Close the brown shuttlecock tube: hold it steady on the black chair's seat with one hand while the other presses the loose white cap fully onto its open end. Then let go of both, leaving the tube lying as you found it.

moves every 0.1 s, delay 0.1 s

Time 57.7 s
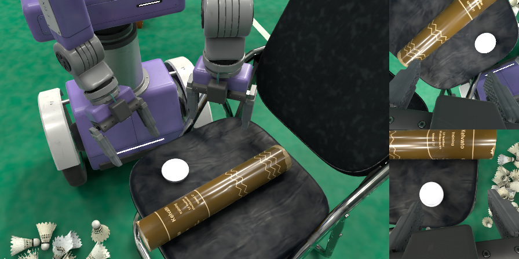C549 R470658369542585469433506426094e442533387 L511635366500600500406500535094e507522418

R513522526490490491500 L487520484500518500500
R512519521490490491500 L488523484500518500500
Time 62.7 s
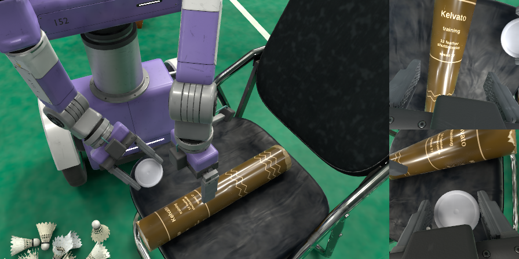C549 R472674360570567477435548441067e422561371 L500663351500600500445500584094e503553405

R481501478514509493500e466505492
R482501479515509494500e469506494
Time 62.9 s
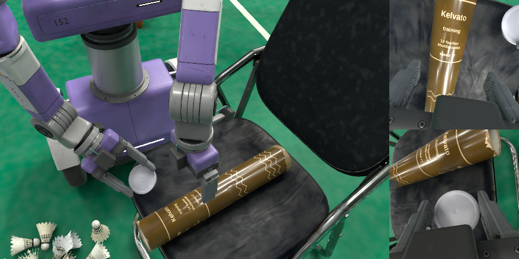C549 R468675356572566479434557451067e414562369 L500663351500600500445500584094e503553405

R483499478515508493500e471506496 Le500500500
R482500478514508493500 L500501500500500500489
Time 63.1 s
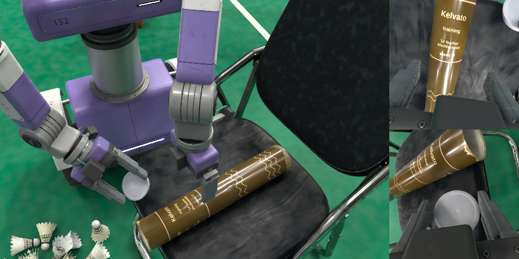C549 R465675351574564482434565461067e408563368 L500663351500600500445500584094e503553405

R482500478514509493500 L502506498
R483500478515509494500 L503514495
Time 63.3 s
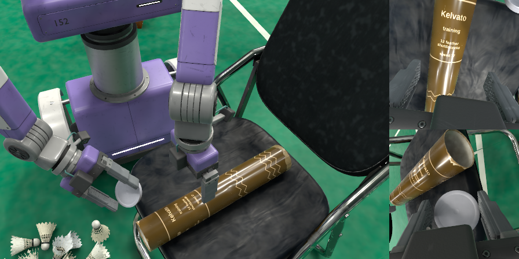C549 R461675346576562483436571473067e403565368 L500664351500600500445500584090e503554405

R484500479515508494500 L505523493
R486501480514508493500 L505530493
